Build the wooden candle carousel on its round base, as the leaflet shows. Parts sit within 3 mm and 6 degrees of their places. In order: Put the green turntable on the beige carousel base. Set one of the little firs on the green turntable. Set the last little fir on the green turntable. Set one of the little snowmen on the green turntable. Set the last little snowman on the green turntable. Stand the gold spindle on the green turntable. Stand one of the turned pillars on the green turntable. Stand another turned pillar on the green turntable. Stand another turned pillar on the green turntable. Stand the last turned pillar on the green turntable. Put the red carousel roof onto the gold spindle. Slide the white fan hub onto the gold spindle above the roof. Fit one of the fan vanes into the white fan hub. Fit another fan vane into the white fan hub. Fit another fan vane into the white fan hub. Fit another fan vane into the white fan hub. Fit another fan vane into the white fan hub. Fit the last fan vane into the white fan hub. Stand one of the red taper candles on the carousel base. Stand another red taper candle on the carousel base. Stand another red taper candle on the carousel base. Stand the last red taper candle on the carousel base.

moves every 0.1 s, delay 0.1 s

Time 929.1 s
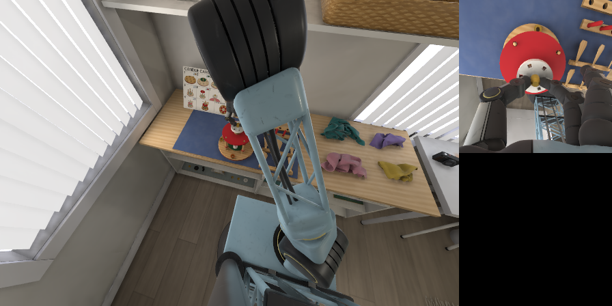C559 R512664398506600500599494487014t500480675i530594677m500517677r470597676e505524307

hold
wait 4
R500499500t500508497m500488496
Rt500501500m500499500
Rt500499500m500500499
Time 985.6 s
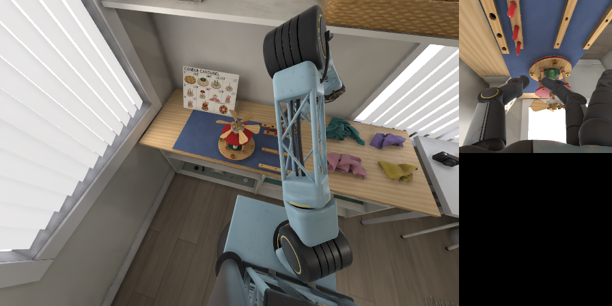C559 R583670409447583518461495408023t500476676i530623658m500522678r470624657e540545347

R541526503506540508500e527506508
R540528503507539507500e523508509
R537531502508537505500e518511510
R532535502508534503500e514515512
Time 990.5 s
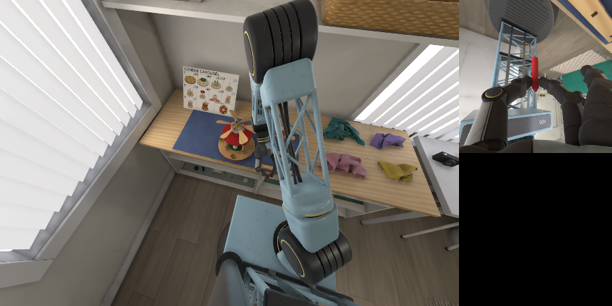C559 R549691330532569435591496541008t500483676i530595676m500514678r470595676e522535333

R461504484501457500500e487492485
R462504486500457500500e487497491
R463504491500459501500e484501493
R464505496500460501500e472502487
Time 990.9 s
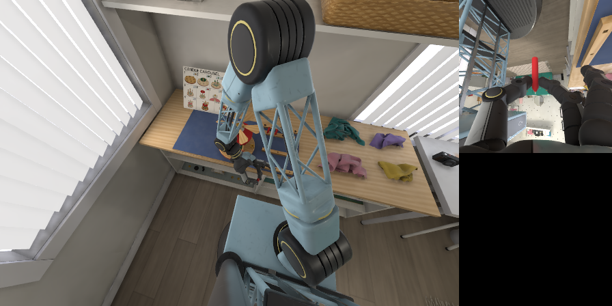C559 R533692325565569468548495588008t500483676i530595676m500514678r470595676e515534328

R465505501500460500500e461502479
R465504506500458500500e459502473
R468504514500457500500e465500473
R471503523501457501500e472499475
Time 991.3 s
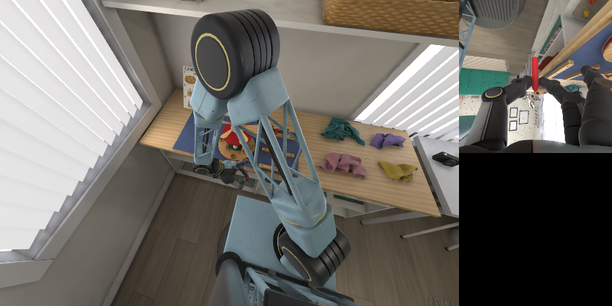C559 R518694329571569512487496599008t500483676i530595676m500514678r470595676e499535318

R475502532501460501500e481498480
R479501540501462500500e490497486
R485500546501465500500
R489499550501469500500
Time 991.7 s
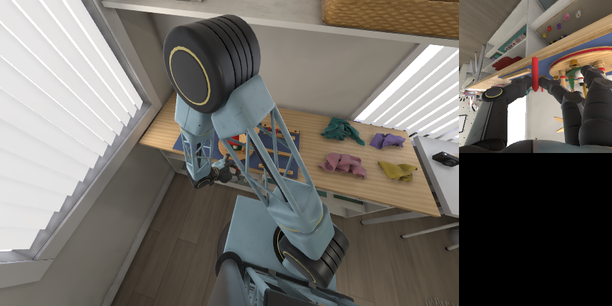C559 R507695346553569549436495577008t500483676i530595676m500514678r470595676e494534312

R492498552501473500500
R496498551501477500500
R499498542501483501500
R502500529501489501500
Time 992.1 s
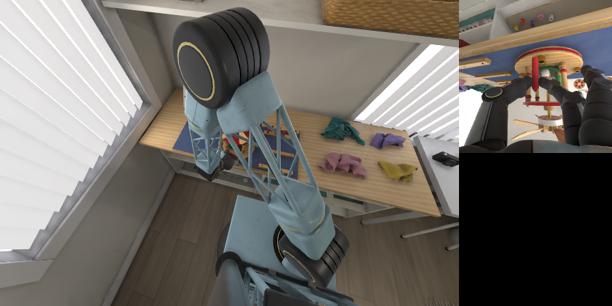C559 R503695366534569564414495551008t500483676i530595676m500514678r470595676e498533315

R503502516500494500500
R504503508
hold
hold
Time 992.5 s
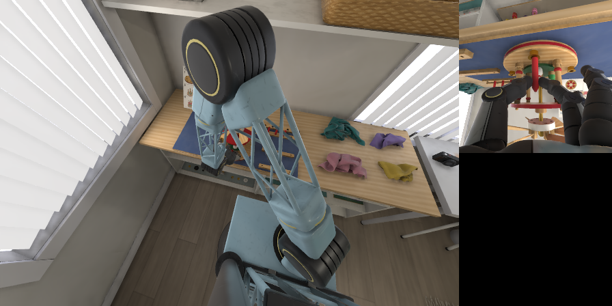C559 R503696371530569565411495546008t500483676i530595676m500514678r470595676e499534317

R501500500501500500500
hold
hold
hold
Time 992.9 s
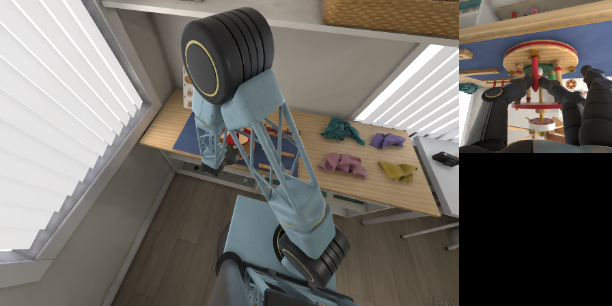C559 R504696371530569566411495546008t500483676i530595676m500514678r470595676e499534317

R502500500
R503502501
R502504500
R501505500
R500505500
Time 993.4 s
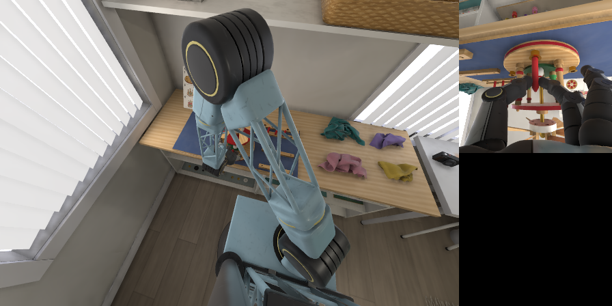C559 R504697371530569566411495546008t500483676i530595676m500514678r470595676e499535318

R500505500
R500504500
R500504500
R500505500
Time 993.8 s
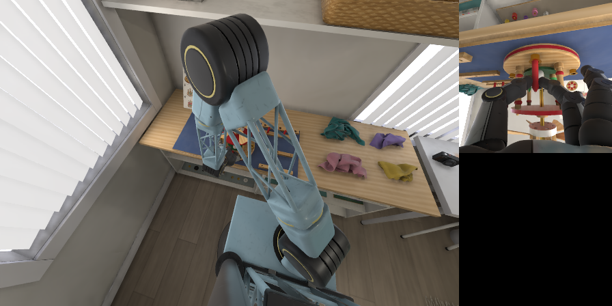C559 R504699371530569566411495546008t500483676i530595676m500514678r470595676e498537320

R500504500
hold
R500500500
hold
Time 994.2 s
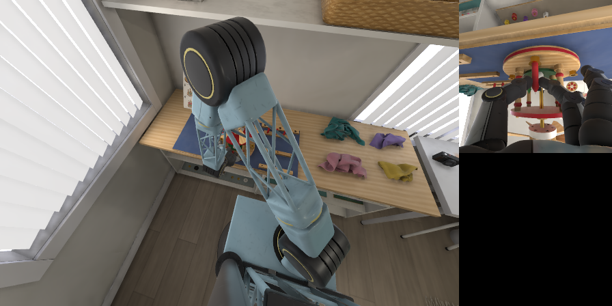C559 R504700371530569566411495546008t500483676i530595676m500514678r470595676e497538320

hold
R501500499
hold
hold
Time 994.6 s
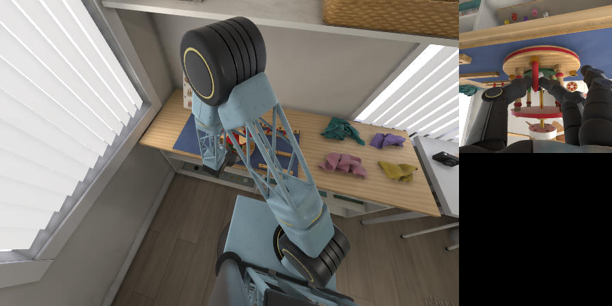C559 R504700371530569566411495546008t500483676i530595676m500514678r470595676e497538320

R500499500t500506498m500490496
Rt500501500m500499500
Rt500499500m500501500
hold
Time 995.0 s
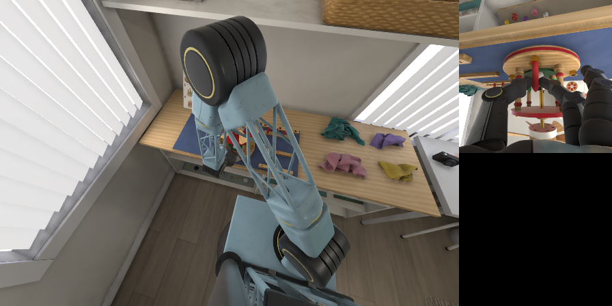C559 R504700371530569566411495546010t500482676i530595676m500516679r470595676e497538320

Rt500499499m500500499
R500499499t500499499m500500499
R499497497t500495500m500504500
R498493494t500491500i500514493m500509500r500515492
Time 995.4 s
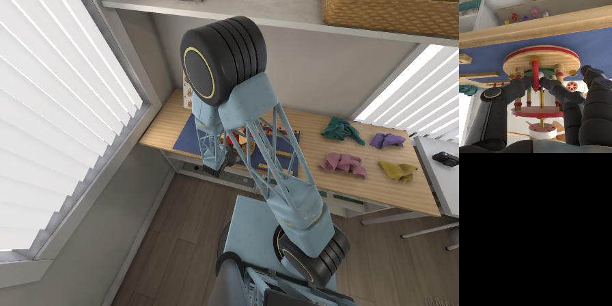C559 R504700371530569566411495546013t500481675i530595676m500517678r470595676e497537319

R495487488t500493500i500517491m500507500r500519489
R492480482t500497500i500517490m500503500r500519489
R488471474500502500500i500516489r500516489
R486463467500505500500i500513490r500511491
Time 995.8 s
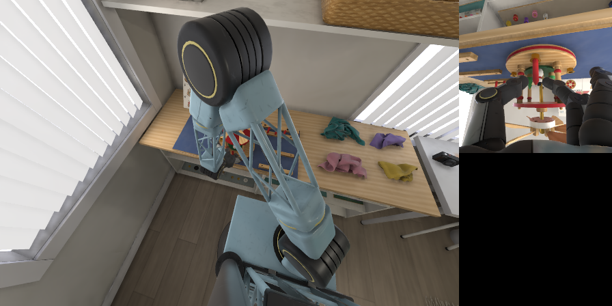C559 R501693364530569566411495546027t500474676i530612667m500524678r470615665e500530311

R487458464499510501500i500509493r500507494e524469469
R489456466499515501500i500505496e529471474
R495457473498521501500r500502498e529478483
R498460477498527501500r500501499e529485494
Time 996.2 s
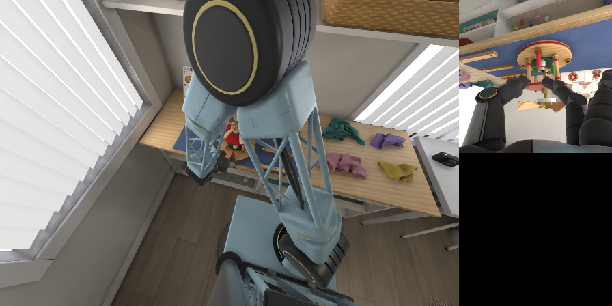C559 R496675350539570560420493560026t500474676i530625657m500523678r470624658e510517299

R503464483498532501500e524491500
R510468490497539502500
R515471497498544502500i500501499
R519477505498546502500
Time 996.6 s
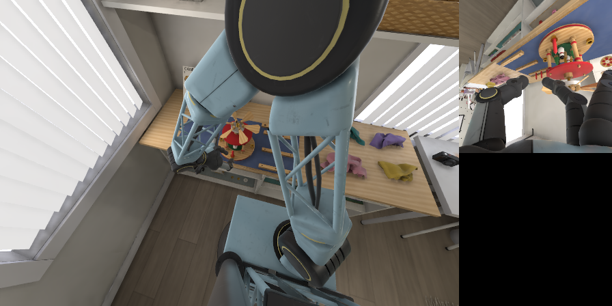C559 R500660343560573532459494591026t500474676i530624658m500523678r470625657e520514299

R522483510499546502500
R526487514499546502500
R528489517500545502500i500502498
R530493519500545501500
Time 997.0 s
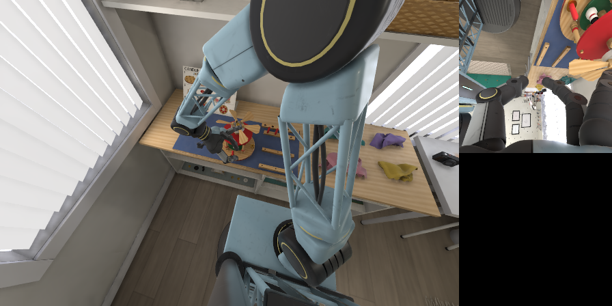C559 R509652346564576488526494597026t500474676i530623658m500523678r470625657e527515306

R531496521500545501500
R532499523500544500500
R534500525500544500500
R534503526500543500500e530511526
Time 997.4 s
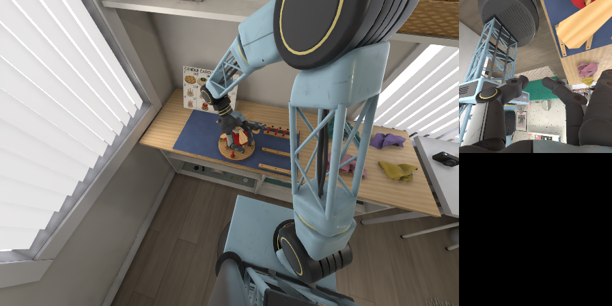C559 R522651354542577451580494560026t500474676i530623659m500523678r470625657e536519316

R535505527500543500500
R536507528500543501500
R535509529499542501500
R535510529499542501500
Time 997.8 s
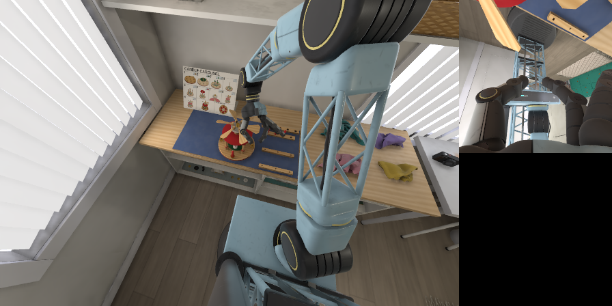C559 R536653366503577436600495498026t500474676i530623659m500523678r470625657e550524327

R535512530499542500500
R535513530499542501500
R533514530500541501500
R533516531500541501500
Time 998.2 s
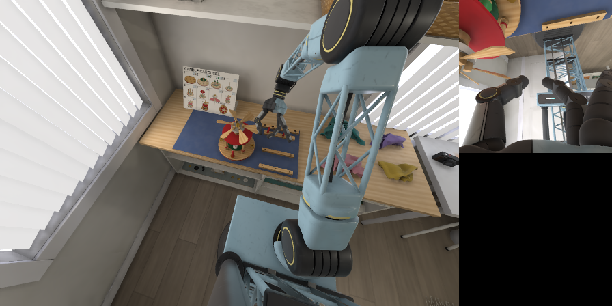C559 R550659379463575445580495440026t500474676i530623659m500523678r470625657e564529333

R532516530500541502500
R531518531500541502500
R530519531500541502500
R529521530501541502500
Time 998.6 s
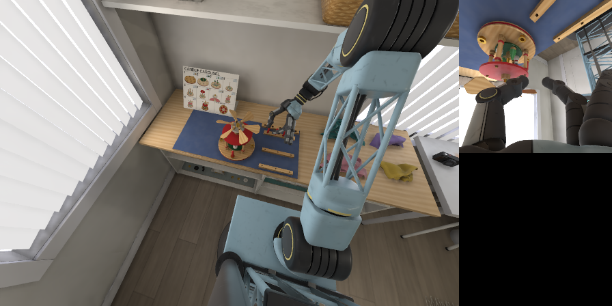C559 R563666394437573476530495405026t500474676i530623659m500523678r470625657e576533336

R528523530501541502500
R527525530501540502500
R525530530502539502500
R523536529502537501500
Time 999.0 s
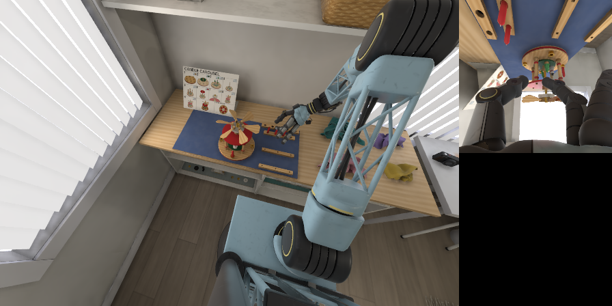C559 R575676409431571517471495404026t500474676i530623659m500523678r470625657e586537337

R519540525502533501500e522515506
R513542518501524500500e524519509
R507541510501514500500e519522512
R501535504501506499500
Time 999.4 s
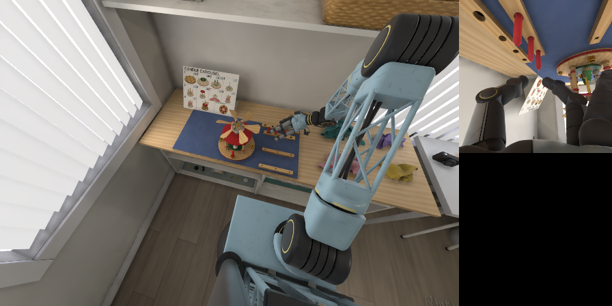C559 R584693419443569545435495425026t500474676i530623659m500523678r470625657e595546341

R497528500
R497518499
R498511499
R499505499500500500500
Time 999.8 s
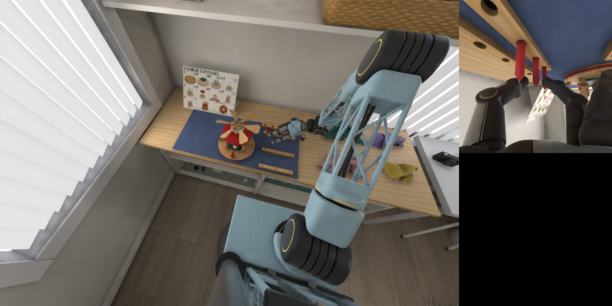C559 R584704420445569547432496427026t500474676i530623659m500523678r470625657e598551345

hold
hold
hold
R499501500t500502500i500502498m500497500
R499502500t500504500m500495500
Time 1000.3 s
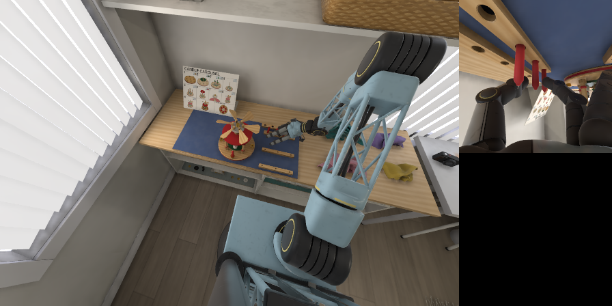C559 R584704420445569547432496427026t500474676i530623659m500523678r470625657e598552345

Rt500504500m500495500
Rt500504501m500494500
Rt500504501m500495500
Rt500505500m500494500
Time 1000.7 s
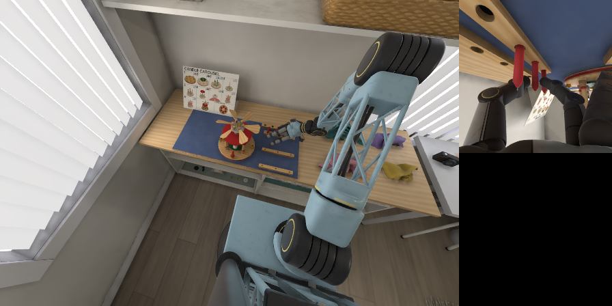C559 R583705420445569547432496427015t500478676i530622660m500517678r470625657e598552345

Rt500506500m500494500
Rt500503499m500497499
Rt500506497i500500499m500490495r500496503
R500499500t500510495i500496503m500484492r500493506
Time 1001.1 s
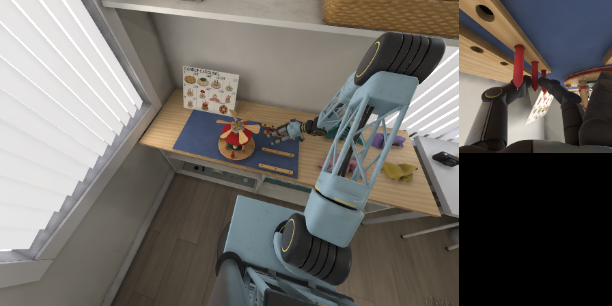C559 R583705420445569547432496427010t500481677i530622660m500515679r470624657e598552345

R500492500t500511495i500493505m500482492r500492506
R499485499500499500500t500512495i500494505r500492506
R495484495500496500500t500511496i500496503r500492506
R489488491500491500500i500498501r500492505
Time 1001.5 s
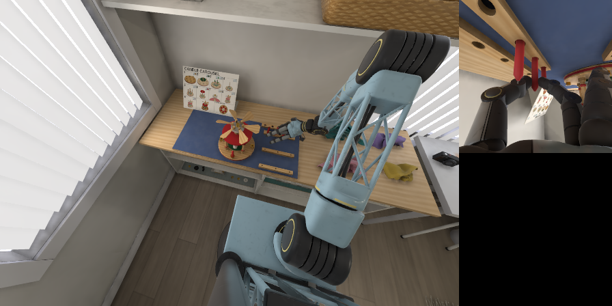C559 R583701419445569546433496426008t500482675i530611668m500513678r470615665e597548343

R478491484500483500500i500498501r500492505
R467493476500475500500i500498501r500492505
R458494472500469500500i500495503r500492505
R453495471499466501500i500495503r500492505
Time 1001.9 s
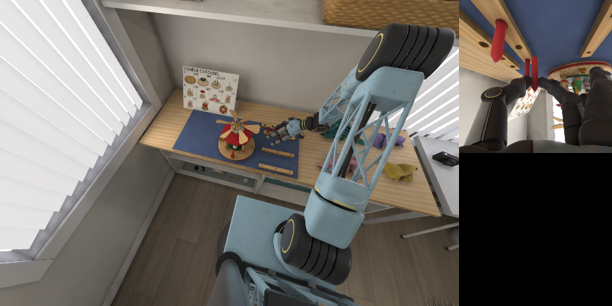C559 R572697411434569529457497410008t500482676i530608670m500513678r470605671e592546344

R449495472499465501500i500495503r500492504
R449495473499466500500
R452495476499469500500e466502511
R458496480499473500500i500498501r500498501e468503510
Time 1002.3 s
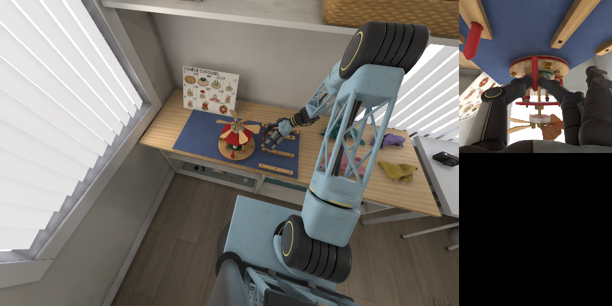C559 R551695398429570494505496400008t500482676i530603673m500513678r470596675e579547348

R470499486500480501500e477504508
R482502491500488501500e487505506
R492504495
R497503499499498500500
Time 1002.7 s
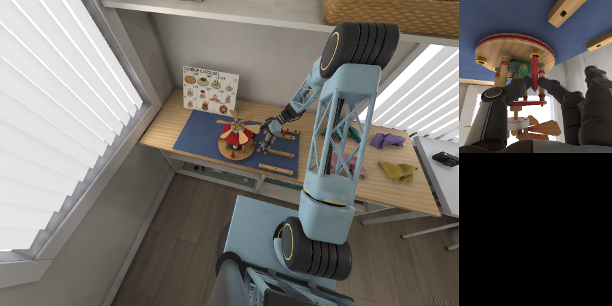C559 R540695392432569476530496405008t500482676i530601674m500513678r470595676e573548350

Ri500498500
R500501501500500500500
Ri500497501
Ri500496502
